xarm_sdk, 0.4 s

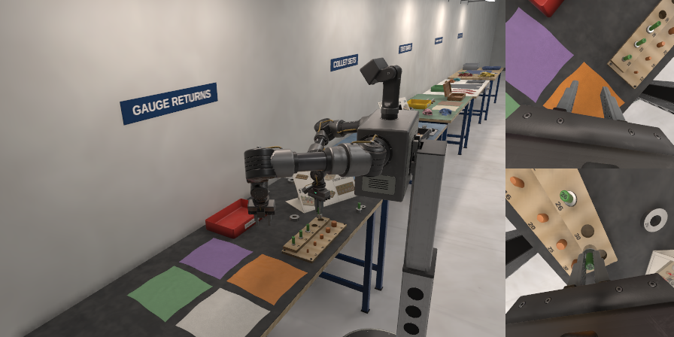R 384 -162 109, -1 0 -100, 92 -38 -1, 14. L 503 233 213, 12 -33 -94, -94 -35 0, 42. Base. Camera -165 1491 985, 46 -82 -34, -88 -47 -5
right.set_servo_cartesian([384.1, -162.0, 108.8, -179.5, 0.4, 67.4])
right.set_gripper_position(112)
left.set_servo_cartesian([502.6, 232.7, 213.1, -179.9, -20.3, -69.6])
left.set_gripper_position(326)
base.move(0.0, 0.0, 0.0)

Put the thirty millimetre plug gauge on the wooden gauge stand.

right.set_servo_cartesian([397.8, -131.4, 92.0, -179.9, 0.2, 66.0])
right.set_gripper_position(67)
left.set_servo_cartesian([502.5, 232.4, 213.1, -179.9, -20.4, -69.6])
